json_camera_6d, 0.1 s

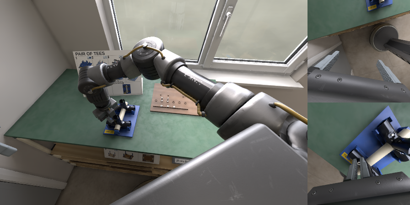R -231 94 666, 0 63 77, 60 -62 50, 9. L -420 98 332, 0 63 78, 82 44 -36, 110. Base. Camera 652, 0 -63 -77
{"right": {"position": [-0.231, 0.094, 0.666], "rotation": [-0.799, -0.465, 0.381, 0.602, -0.619, 0.505], "gripper": 0.009}, "left": {"position": [-0.420, 0.098, 0.332], "rotation": [0.571, -0.637, 0.517, 0.821, 0.443, -0.361], "gripper": 0.110}, "base": [0.000, 0.000, 0.000]}

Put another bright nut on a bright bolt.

{"right": {"position": [-0.231, 0.095, 0.667], "rotation": [-0.802, -0.461, 0.380, 0.598, -0.621, 0.507], "gripper": 0.006}, "left": {"position": [-0.420, 0.098, 0.332], "rotation": [0.571, -0.637, 0.517, 0.821, 0.443, -0.361], "gripper": 0.110}, "base": [0.000, 0.000, 0.000]}
